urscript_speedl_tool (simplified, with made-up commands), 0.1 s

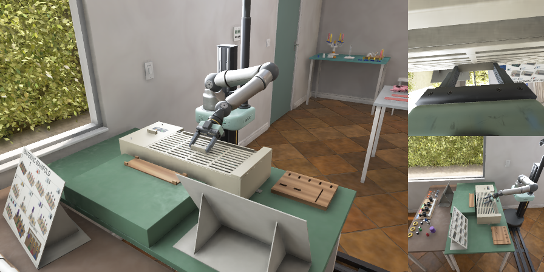R -32 553 1162, -50 53 -69, 81 0 -58, 78. Base. Camera 688, -1 40 92, 100 2 0

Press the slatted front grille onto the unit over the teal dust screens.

speedl(in_tool([-0.052, -0.005, -0.030, 0.00, 0.00, 0.00]), a=5)
rq_move(97)
set_base([0.000, 0.000, 0.00])
